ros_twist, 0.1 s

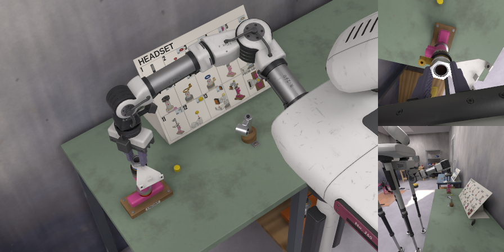R 645 321 197, 0 0 -100, -88 -47 0, 33. Base. Camera -290 649 1398, 59 -32 -75, -56 -83 -9

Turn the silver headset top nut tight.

twist: {linear: {x: 0.000, y: 0.004, z: -0.001}, angular: {x: 0.00, y: 0.00, z: -0.24}}
gripper: {position: 0.048}
cmd_vel: {linear: {x: 0.000, y: 0.000}, angular: {z: 0.00}}
